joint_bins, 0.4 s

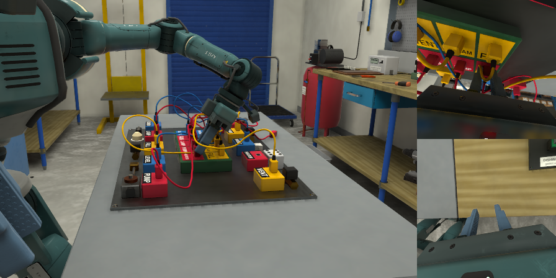R joints 145 110 -117 129 -86 95 0, 330 -401 203, 38 18 -91, 42 -91 0, 36. L joints 94 56 -109 99 -64 92 54, 359 267 62, -51 -15 -85, 27 -96 1, 18. Torso joints 400. Base. Camera 486 -611 336, -12 95 -27, 99 12 0

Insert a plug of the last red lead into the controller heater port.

128 128 128 128 128 128 128 83 128 128 128 128 129 129 127 76 128 128 128 128
